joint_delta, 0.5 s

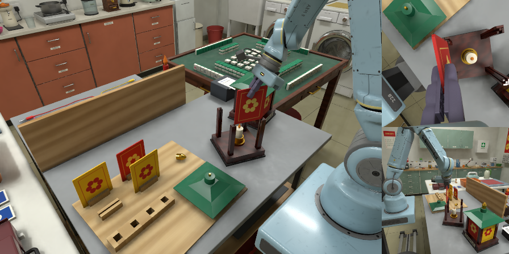R joints -9 17 -37 130 37 62 30, 430 -51 274, 21 45 -87, 91 -41 1, 2. Torso joints 584. Base. Camera 32 543 665, 60 -53 -60, -67 -74 -2

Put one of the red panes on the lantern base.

R506509504507516492484498 B500500500
